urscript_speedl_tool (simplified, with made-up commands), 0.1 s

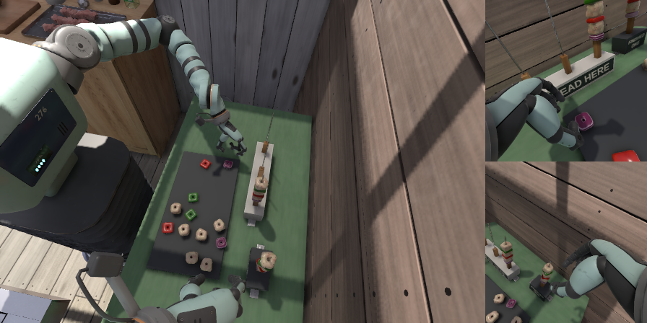R -17 377 23, -1 91 42, 100 0 1, 19, tips 13 17 104, 13 62 105, 5 36 62. L -5 687 430, -13 89 -44, -96 0 27, 26, tips 13 -12 91, 13 -66 92, 5 -36 63. Base. Camera 751, 5 86 51, 100 -6 0

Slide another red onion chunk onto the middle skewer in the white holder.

right: speedl(in_tool([0.000, 0.000, 0.000, 0.00, 0.00, 0.00]), a=5)
right: rq_move(193)
right: set_thumb([0.000, 0.000, 0.000])
right: set_index([0.000, 0.000, 0.000])
right: set_middle([0.000, 0.000, 0.000])
left: speedl(in_tool([-0.011, 0.001, 0.008, 0.00, 0.00, 0.00]), a=5)
left: rq_move(171)
left: set_thumb([0.000, 0.000, 0.000])
left: set_index([0.000, 0.000, 0.000])
left: set_middle([0.000, 0.000, 0.000])
set_base([0.000, 0.000, 0.00])
